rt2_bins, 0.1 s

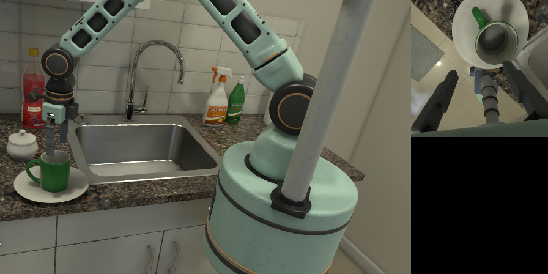R 587 122 1069, 0 0 -100, 23 -97 0, 68. Camera 8 900 1585, 22 -89 -41, -93 -32 19

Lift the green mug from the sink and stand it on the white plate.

0 123 127 133 128 128 128 1
